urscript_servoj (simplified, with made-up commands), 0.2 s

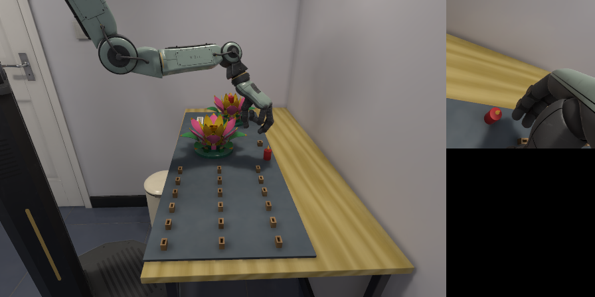R joints 18 13 80 -24 -73 50, 581 -231 147, -7 8 -99, 41 -90 -10, 39, tips 19 27 149, 31 85 150, 9 85 150, -13 49 80. Torso joints 840. Base. Camera -52 -815 509, 56 68 -47, 77 -64 0
servoj([0.3167, 0.2282, 1.3999, -0.4233, -1.2817, 0.8646])
rq_move(169)
set_thumb([0.019, 0.027, 0.149])
set_index([0.031, 0.085, 0.150])
set_middle([0.009, 0.085, 0.150])
set_ring([-0.013, 0.049, 0.080])
set_torso([0.840])
set_base([0.000, 0.000, 0.0000])

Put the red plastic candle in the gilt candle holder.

servoj([0.3595, 0.2195, 1.3438, -0.3725, -1.0411, 0.6549])
rq_move(168)
set_thumb([0.019, 0.026, 0.149])
set_base([0.000, 0.000, 0.0004])
